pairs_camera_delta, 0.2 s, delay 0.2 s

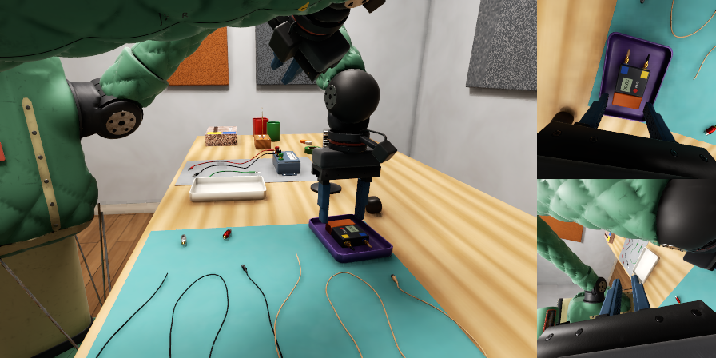R 24 -171 509, -24 19 95, 60 80 -1, 18. L 135 64 600, -1 96 28, -97 6 -24, 61. Camera 285, 0 -95 -31

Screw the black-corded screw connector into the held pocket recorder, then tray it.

R: position x=-1 y=-1 z=+0 | L: position x=+0 y=-81 z=-25 rotation rx=-0.1 ry=+0.0 rz=+0.0
